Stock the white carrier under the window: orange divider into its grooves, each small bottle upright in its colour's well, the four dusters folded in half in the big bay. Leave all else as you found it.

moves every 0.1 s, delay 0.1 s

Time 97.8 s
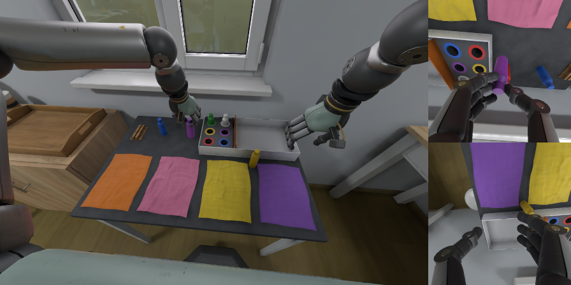C548 R568582329501598518400500509062t500459645i523539646m500539646r477539646e618497263 L476594371504593537400501509016t500516644i523490645m500482647r477489645e410514313 E505548

L539498512e538498512
L539498512e539500511
L539498512e540501509
L539499512e541503508
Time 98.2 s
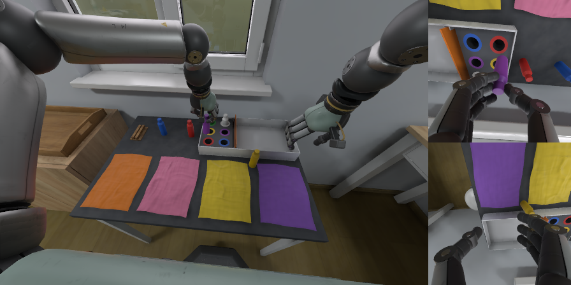C548 R568582329501598518400500509062t500459645i523539646m500539646r477539646e618497263 L492594377504593537400501509016t500516644i523490645m500482647r477489645e427513318 E505548

L538499512e540504506
L531502511e534505504
L524505510501501499500
L515508507
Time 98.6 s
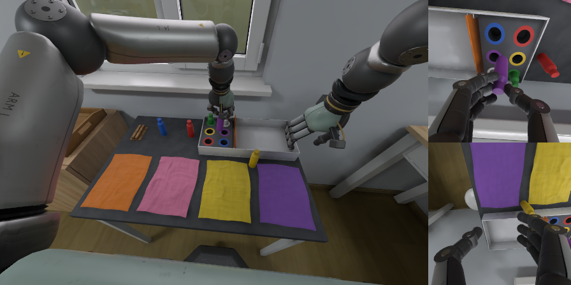C548 R568582329501598518400499509062t500459645i523539646m500539646r477539646e618497263 L507595383505593537400501509016t500516644i523490645m500482647r477489645e442515320 E505548

L507509504
L503508502
L500506500
Li500501500m500510497
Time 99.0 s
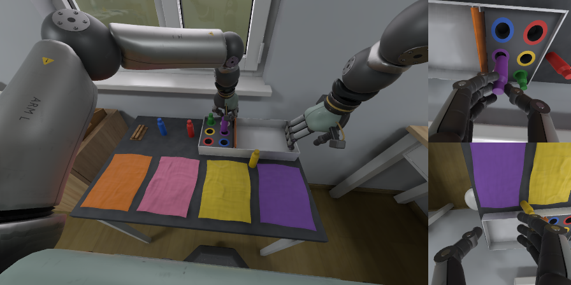C548 R568582329501598518400500509062t500459645i523539646m500539646r477539646e618497263 L509599384505592538400502510016t500516644i523490645m500482647r477489645e444518321 E505548

hold
hold
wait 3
L498499499
hold
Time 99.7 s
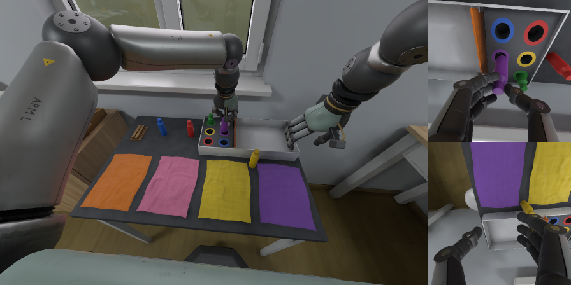C548 R568582329501598518400499509062t500459645i523539646m500539646r477539646e618497263 L509599384505592538400502510016t500516644i523491645m500482647r477489645e444518321 E505548

hold
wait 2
L499500498500500499500
L499501498499500498500
L499501499499500498500
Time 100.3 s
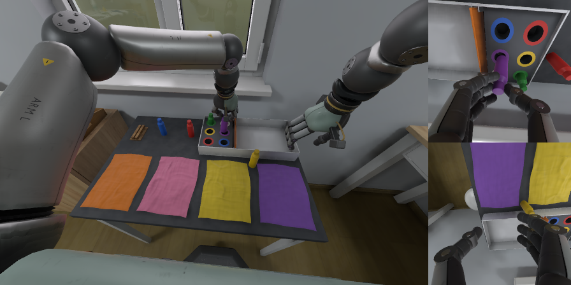C548 R568582329501598518400499509062t500459645i523539646m500539646r477539646e618497263 L509599384506592538400503510016t500516644i523491645m500482647r477489645e443518321 E505548

L499501499500500498500
L499501499500500497500
L499501499
L499500498500500499500
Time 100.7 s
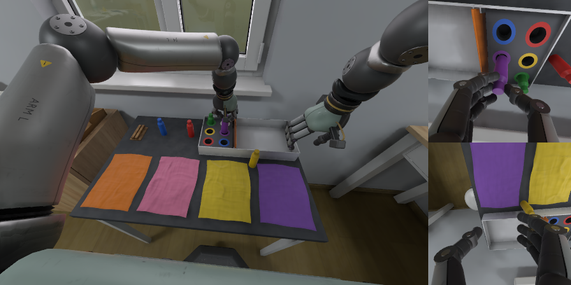C548 R568582329501598518400499509062t500459645i523539646m500539646r477539646e618497263 L509600384509592537401506509016t500516644i523491645m500482647r477489645e441519322 E505548

L499500498t500495499m500511496r500501500
hold
hold
hold
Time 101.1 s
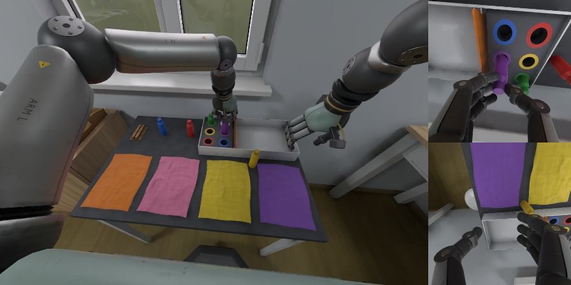C548 R568582329501598518400499509062t500459645i523539646m500539646r477539646e618497263 L509601384510592537401507509016t500516645i523491645m500482647r477490645e441519322 E505548

Lt500493498
L499500499
L500502499
L500503498
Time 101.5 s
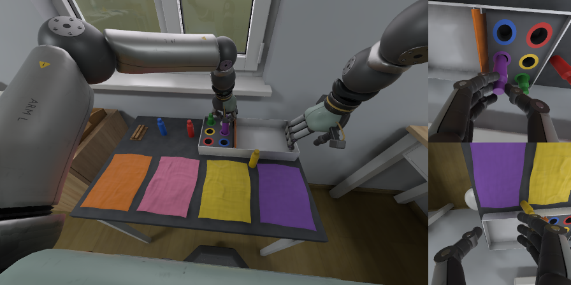C548 R568582329501598518400499509062t500459645i523539646m500539646r477539646e618497263 L509601384510592537401507509016t500516645i523491645m500482647r477490645e441520322 E505548

L499504498
L499504499
L499499499
hold
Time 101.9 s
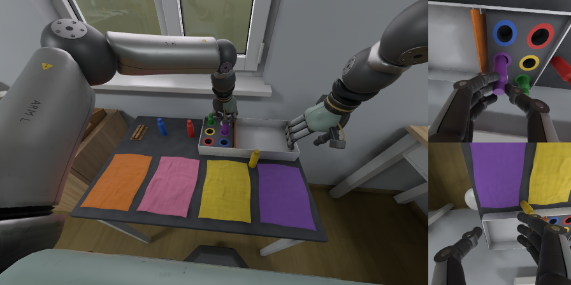C548 R568582329501598518400499509062t500459645i523539646m500539646r477539646e618497263 L509602384510592537401507509016t500516645i523491645m500483646r477490645e441520322 E505548

hold
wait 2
L499499499
hold
hold
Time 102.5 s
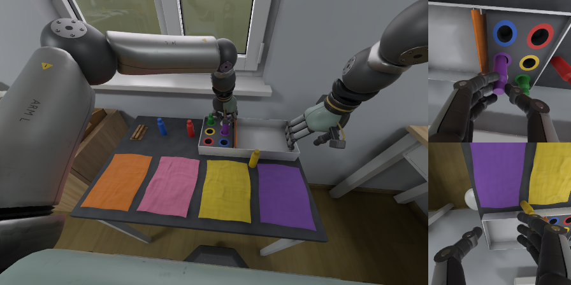C548 R568582329501598518400499509062t500459645i523539646m500539646r477539646e618497263 L509602384510592537401506509016t500516645i523491645m500483647r477490645e441520322 E505548

L499498499
L499497499
L499497499
L499497499501500501500
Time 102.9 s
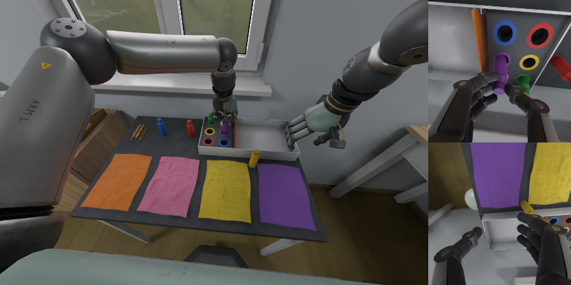C548 R568582329501598518400499509062t500459645i523539646m500539646r477539646e618497263 L509601384510592537401506509016t500516645i523491645m500483647r477490645e441520322 E505548

L499497500
L500498500501500502500
L499499500501499503500
hold
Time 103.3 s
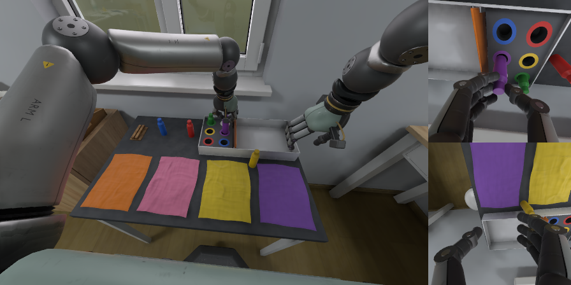C548 R568582329501598518400499509062t500459645i523539646m500539646r477539646e618497263 L509601384506592538400503509016t500516645i523491645m500483647r477490645e443519322 E505548

hold
L499498499
hold
hold
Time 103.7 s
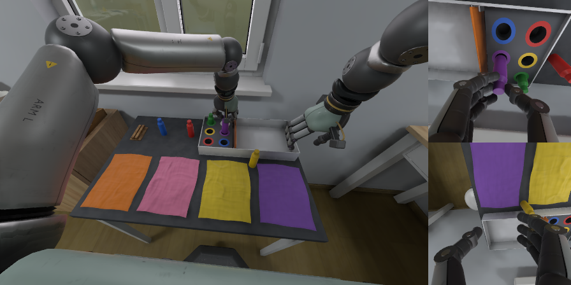C548 R568582329501598518400499509062t500459645i523539646m500539646r477539646e618497263 L509601384506592538400503509016t500516645i523491645m500483647r477490645e444519321 E505548

hold
L499500499
hold
L498502498
L498503498
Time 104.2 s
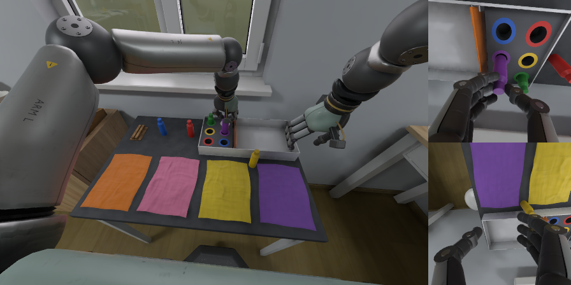C548 R568582329501598518400499509062t500459645i523539646m500539646r477539646e618497263 L509601384506592538400503509016t500516645i523491645m500483647r477490645e443519322 E505548

L499504499
L499504499
L499505499
L499505499
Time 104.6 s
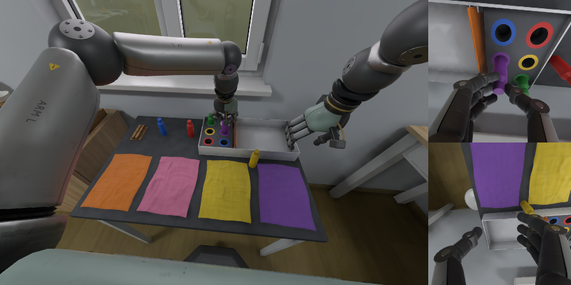C548 R568582329501598518400499509062t500459645i523539646m500539646r477539646e618497263 L509604384506592538400503509016t500516645i523491645m500483647r477490645e443521322 E505548

L499504499
L499504499
L499504499
L499504499
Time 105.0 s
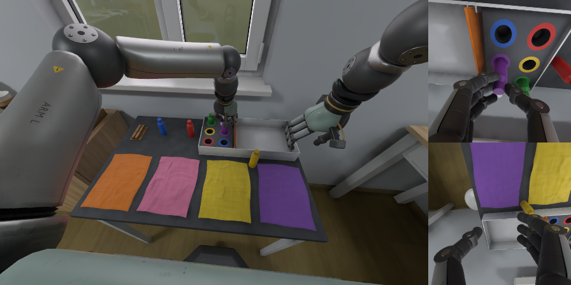C548 R568582329501598518400499509062t500459645i523539646m500539646r477539646e618497263 L509606384506592538400503509016t500516645i523491645m500483647r477490645e444522323 E505548

L499504499
L499505499
L499505499
L499504499
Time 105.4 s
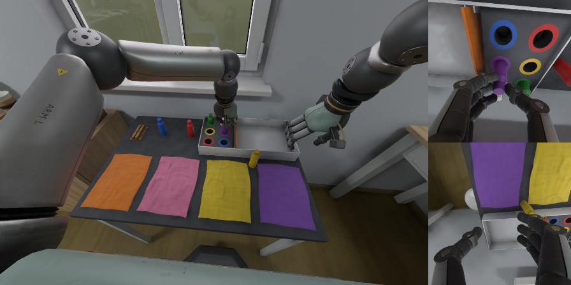C548 R568582329501598518400499509062t500459645i523539646m500539646r477539646e618497263 L509608384506592538400503509016t500516645i523491645m500483647r477490645e444524323 E505548

L500504499
L500504499
L499504499
L499504499
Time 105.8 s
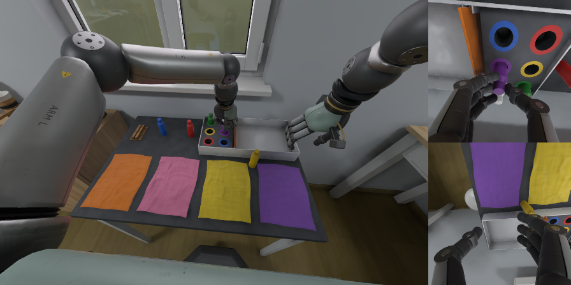C548 R568582329501598518400499509062t500459645i523539646m500539646r477539646e618497263 L509611384506592538400503509016t500516645i523491645m500483647r477490645e444525323 E505548

L499505499
L499505499
L499504499
L499503499
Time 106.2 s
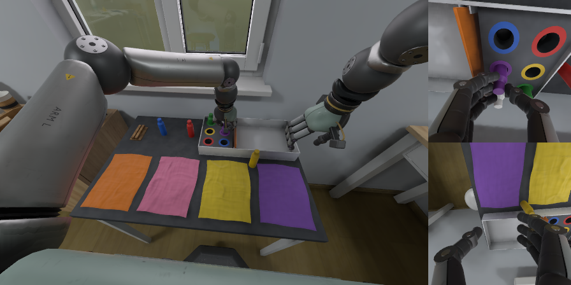C548 R568582329501598518400499509062t500459645i523539646m500539646r477539646e618497263 L510613385506592538400503509016t500516645i523491645m500483647r477490645e444526324 E505548

L499502499
L499499499
hold
hold
hold
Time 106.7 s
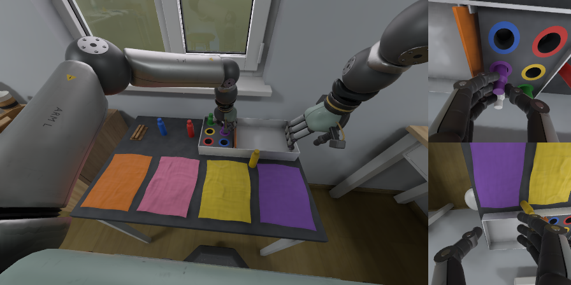C548 R568582329501598518400499509062t500459645i523539646m500539646r477539646e618497263 L510613385506592538400503509016t500516645i523491645m500483647r477490645e444526324 E505548

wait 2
L498499499t500495498m500506498
Lt500499500m500501500
Lt500501500i500499500m500499500r500499500
hold
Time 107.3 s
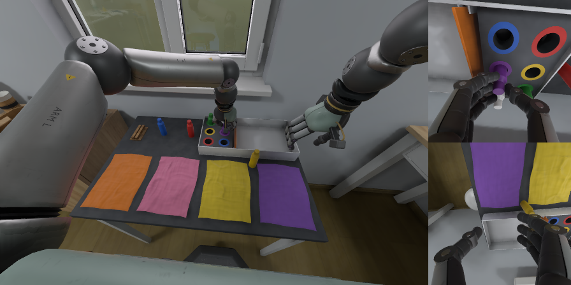C548 R568582329501598518400499509062t500459645i523539646m500539646r477539646e618497263 L509613385506592538400503509017t500516645i523491645m500481647r477490645e444526324 E505548

Lt500502500i500498500r500498500
Li500498500m500499500r500498500
Lt500505500i500495500m500496500r500495500
Lt500508500i500489501m500492500r500490501
Lt500509500i500487502m500492500r500488502
